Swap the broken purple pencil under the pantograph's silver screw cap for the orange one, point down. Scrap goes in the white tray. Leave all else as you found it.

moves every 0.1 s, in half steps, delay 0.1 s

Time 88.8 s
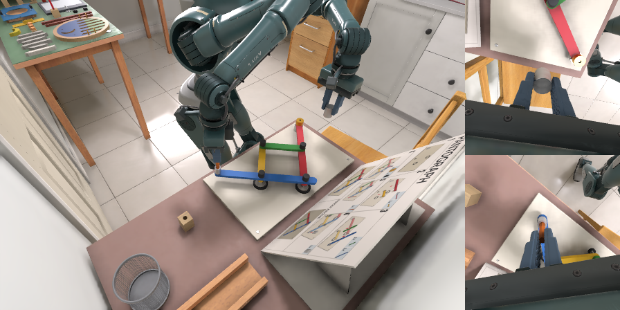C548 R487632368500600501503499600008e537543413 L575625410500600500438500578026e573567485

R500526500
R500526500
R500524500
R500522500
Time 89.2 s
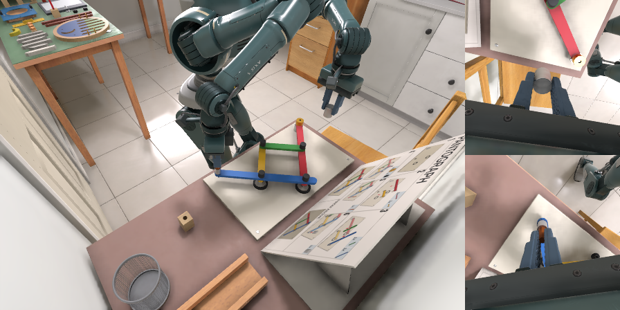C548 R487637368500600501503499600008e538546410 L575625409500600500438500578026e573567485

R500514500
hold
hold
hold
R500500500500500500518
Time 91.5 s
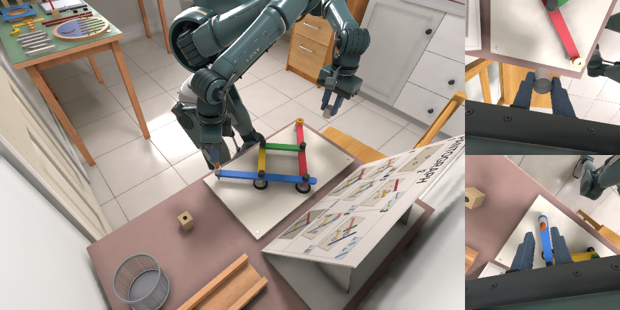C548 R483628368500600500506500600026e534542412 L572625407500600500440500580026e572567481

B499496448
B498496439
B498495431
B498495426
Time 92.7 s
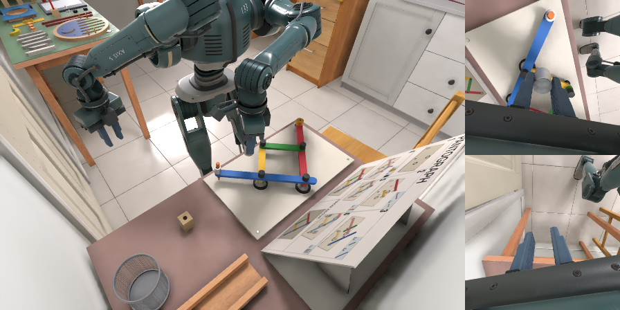C548 R408628388500600500562500579026e473542396 L503625370500600500496500600026e544567430

B499497457
B499498468
B499499480
B500499491
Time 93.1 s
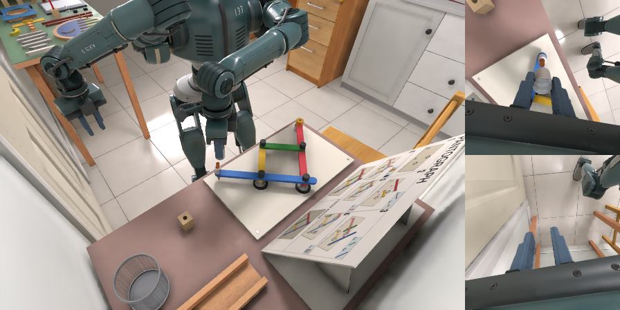C548 R395628397500600500570499571026e463542397 L487625368500600500508500600026e537567423

hold
hold
hold
hold
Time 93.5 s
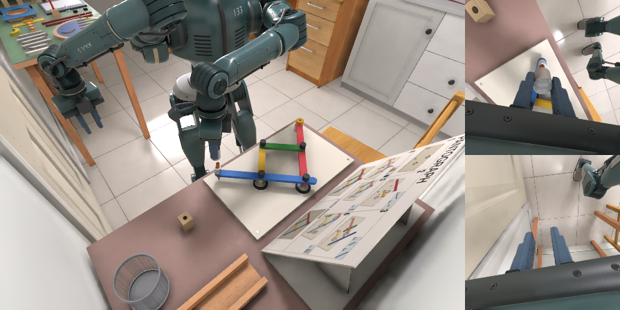C548 R395628397500600500571500570026e463542397 L487625367500600500509500600026e537567423

hold
hold
L504514500500502500500
L506530498
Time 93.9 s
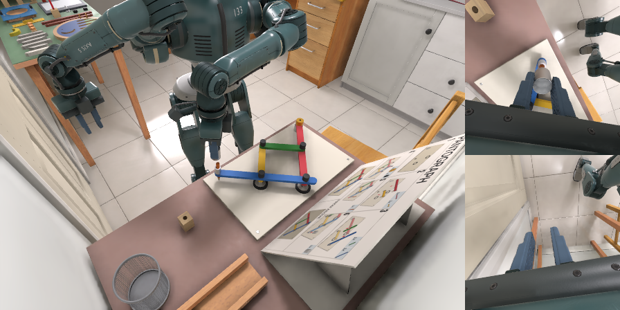C548 R395628398500600500571500570026e463542397 L487625367500600500509500600026e537568423

L506536498
L502534498
L500530500
L500528500
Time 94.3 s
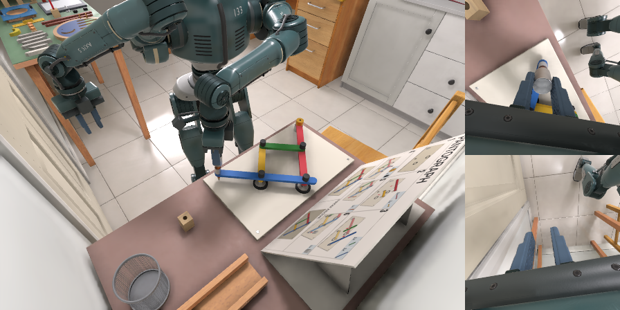C548 R395628398500600500571500570026e463542397 L487633367500600500510500600026e538571422

L500518500
hold
hold
hold
L500500502500486500500
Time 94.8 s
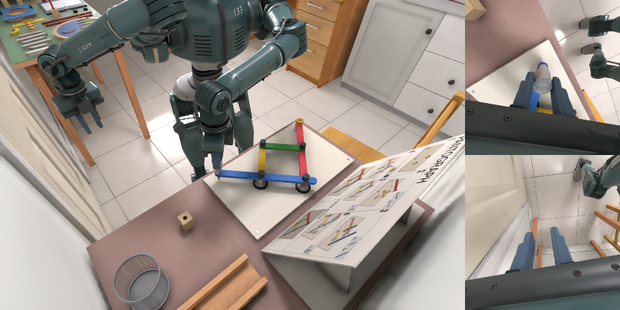C548 R395628398500600500571500570026e463542397 L487635367500600500510500600026e538573422

L500502502500468500500
L500504502500446500500
L500504500500432500500
L500504500500432500500
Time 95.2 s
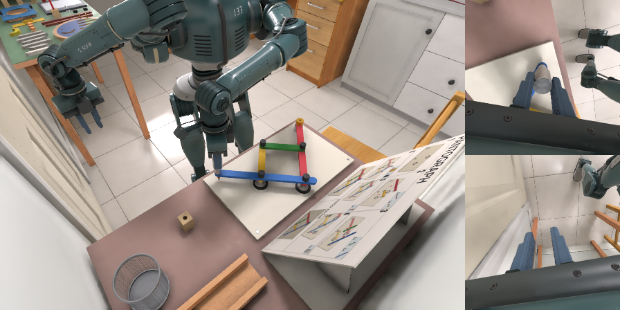C548 R395628398500600500571500570026e463542397 L487636368500600500476500597026e538572422

L500504500500442500500
L500504500500466500500
L500502500500486500500
hold
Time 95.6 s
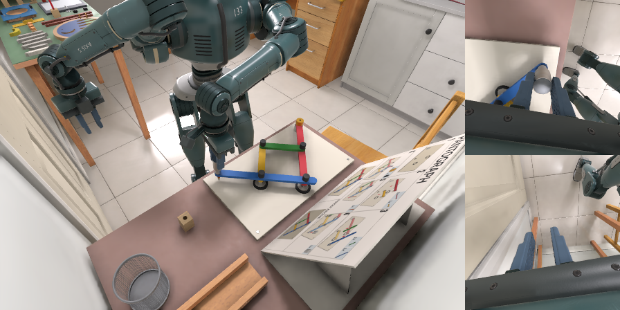C548 R395628398500600500571500570026e463542397 L487636367500600500450500587026e538572422

hold
L500504500
L500508500500508500500
L500506500500546500500
L500502500500588500500
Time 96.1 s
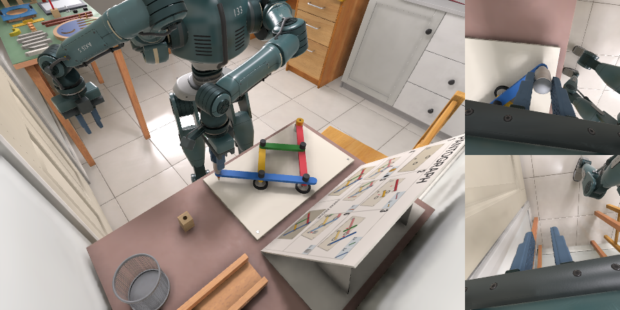C548 R395628398500600500571500570026e463542397 L487637367500600500455500589026e538573422

L500500500500610502500
L500502500500614502500
L500502500500616502500
L500502500500616502500
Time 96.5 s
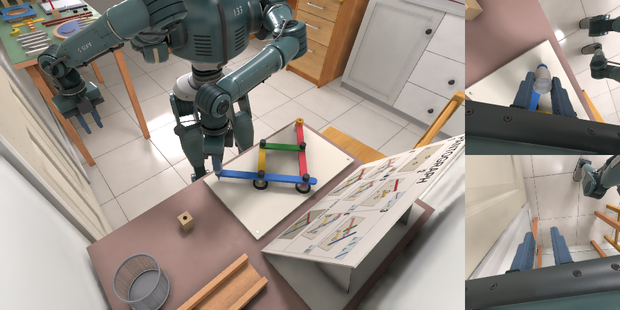C548 R395628398500600500571500570026e463542397 L487637368501600500530500595026e538574422

L500502500500616502500
L500502500500618502500
L500502500500616502500
L500502500500616502500
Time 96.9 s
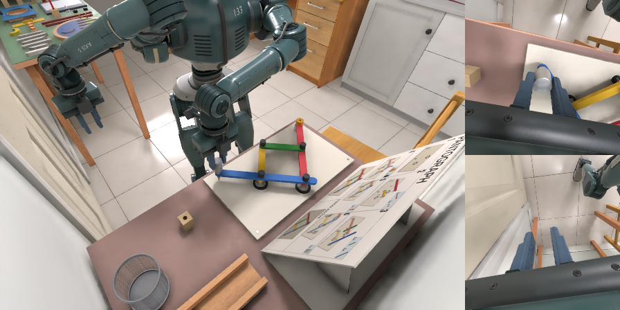C548 R395628398500600500571500570026e463542397 L487637368501600500591499542026e539576422

L500502500500618502500
L500502500500616502500
L500502500500616502500
L500500500502616502500
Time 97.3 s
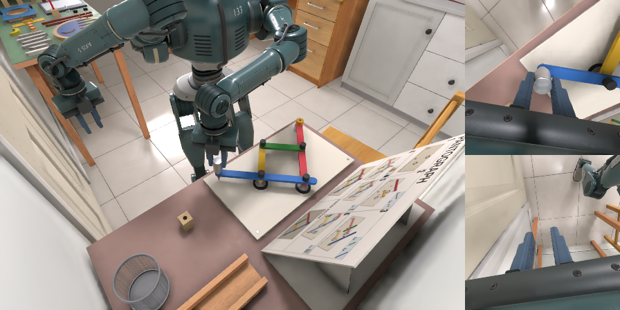C548 R395628398500600500571500570026e463542397 L487637368501600499592499461026e539577422

L500502500502618502500
L500502500500618502500
L500502500500618502500
L500500500500616502500
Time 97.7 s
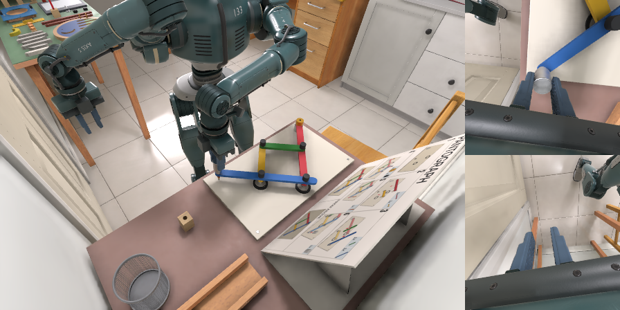C548 R394628398500600500571500570026e463542397 L487638368500600500532500405026e539578422

L500502500500614502500
L500502500500616502500
L500502500500616500500
L500500500500616500500
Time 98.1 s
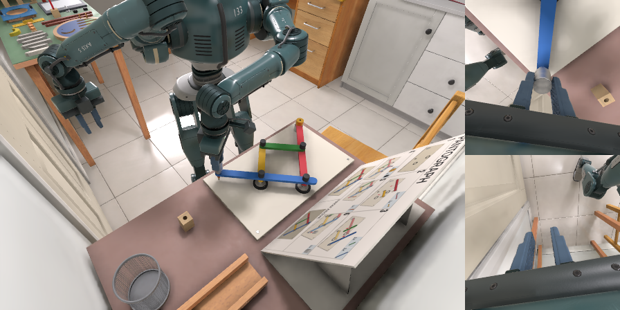C548 R395628398500600500571500570026e463542397 L487638368500600500452500412026e540579422

L500500500500616500500
L500500500500616500500
L500502498500616500500
L500502498500614500500
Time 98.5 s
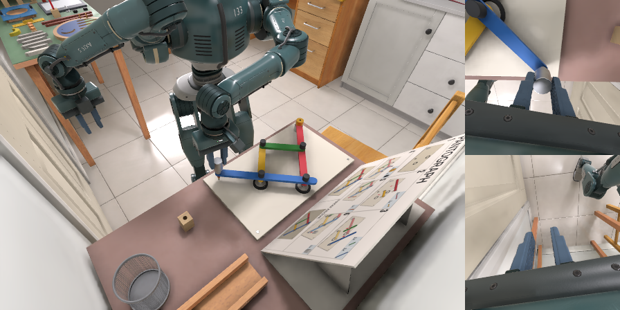C548 R395628398500600500571500570026e463542397 L487638368500600500403500476026e539579422

L500500500500616500500
L500500500500610500500
L500502500500570500500
hold
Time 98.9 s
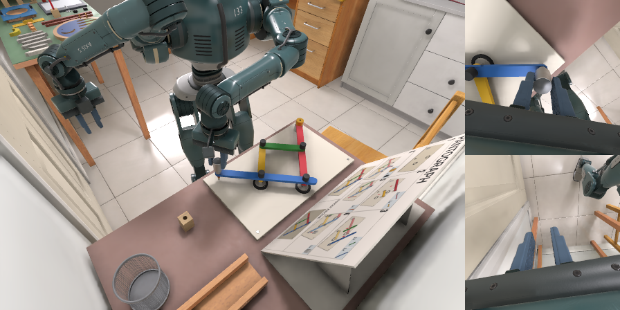C548 R395628398500600500571500570026e463542397 L487638367500600500414500552026e539580422

L500500500500504500500
hold
L500500500500500500510
hold
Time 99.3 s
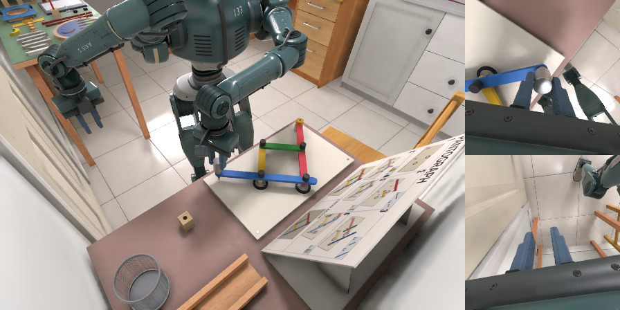C548 R395628398500600500571500570026e463542397 L487638367500600500417500556030e539580422

hold
hold
L500500500500492500500
L500500500500454500500
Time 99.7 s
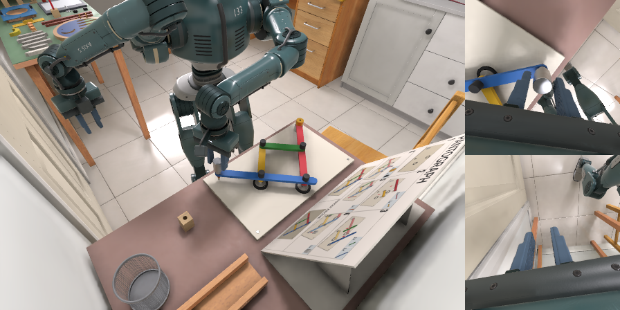C548 R395628398500600500571500570026e463542397 L487638367500600500416500554036e539580422

L500500500500412500500
L500500500500390500500
L500500500500384500500
L500500500500384500500
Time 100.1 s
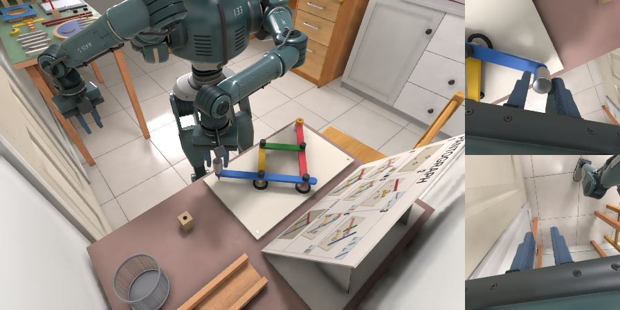C548 R395628398500600500571500570026e463542397 L487638367500600500401500487036e539579422

L500500500500384500500
L500500500500384500500
L500500500500384500500
L500500500500384500500
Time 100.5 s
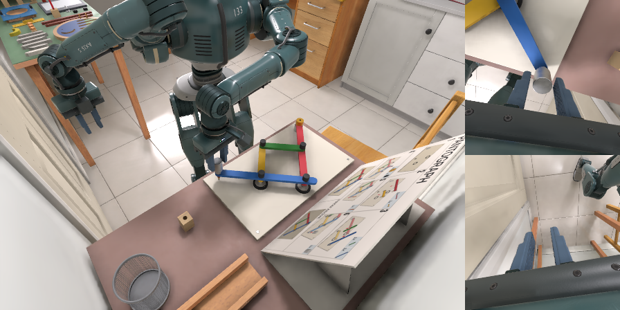C548 R395628398500600500571500570026e463542397 L487638368500600500444500417036e539579422

L500500500500384500500
L500500500500384500500
L500500500500384500500
L500500500500386500500
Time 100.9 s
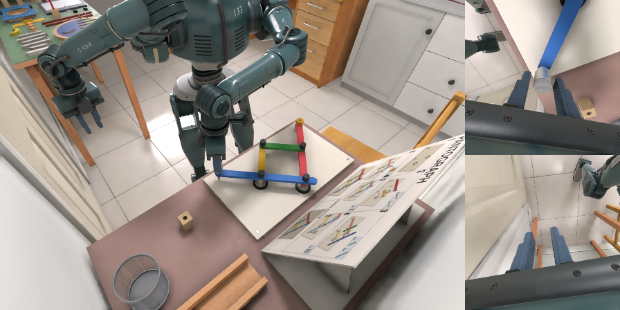C548 R395628398500600500571500570026e463542397 L487638368500600500522500403036e539578422

L500500500500382500500
L500500500502384500500
L500500500502384500500
L500500500500384500500
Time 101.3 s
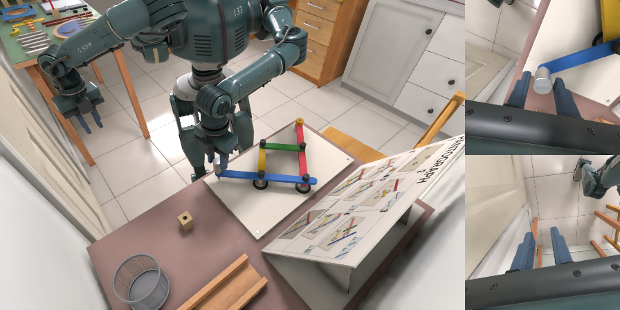C548 R395628398500600500571500570026e463542397 L487638367500600500588500452036e539578422

L500500500500384498500
L500500500500384500500
L500500500500384500500
L500500500500384500500
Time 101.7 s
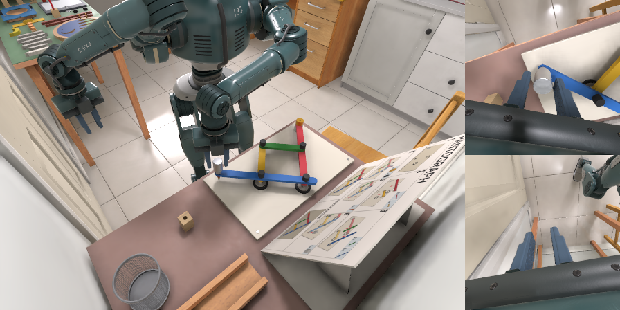C548 R395628398500600500571500570026e463542397 L487638368500600500595500532036e539577422

L500498500500384500500
L500498500500384500500
L500500500502384500500
L500502500502384500500
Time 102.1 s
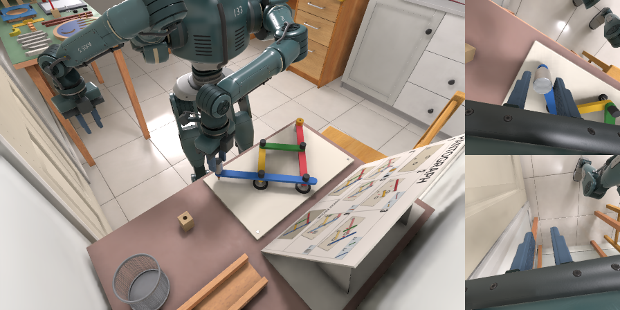C548 R395628398500600500571500570026e463542397 L487638368500600500540500592036e539575422

L500500500500384500500
L500500500500384500500e496484500
L500500500500390500500
L500500500500430500500
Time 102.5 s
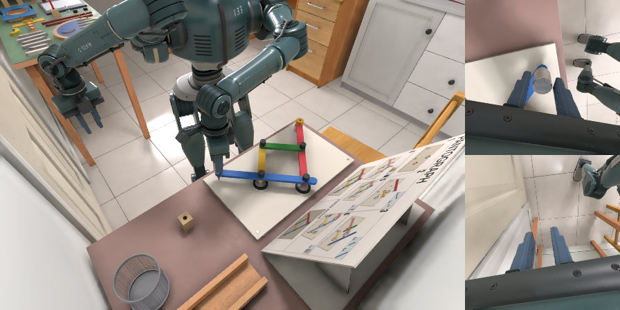C548 R395628398500600500571500570026e463542397 L487638367500600500460500592036e538573422

L498500500500474500500
hold
L500500500502500500464
L500500500
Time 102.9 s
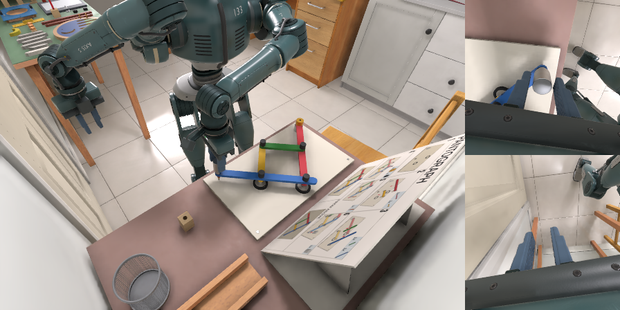C548 R395628398500600500571500570026e463542397 L487638367500600500450500586033e538573422

L500500500500500500500
hold
L500500500500508500500
L500500500500546500500
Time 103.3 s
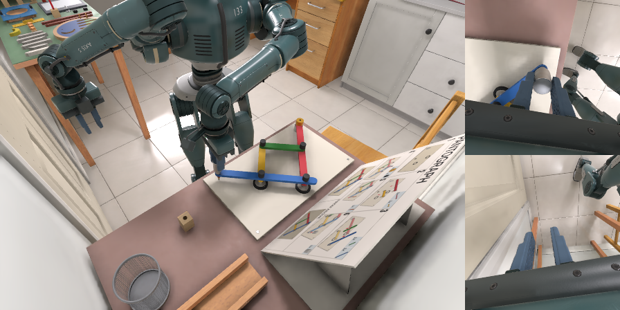C548 R395628398500600500571500570026e463542397 L487638367500600500451500587026e538573422

L500500500500588500500
L500500500500612500500
L500500500500616500500
L500500500500616500500
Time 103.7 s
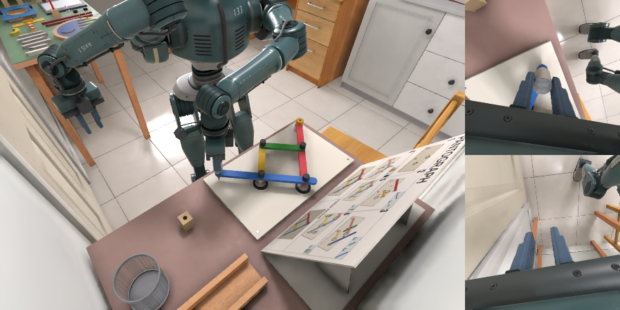C548 R395628398500600500571500570026e463542397 L487638367500600500520500598026e538574422

L500500500498616500500
L500500500498616502500
L500500500500618502500
L500502500500616500500
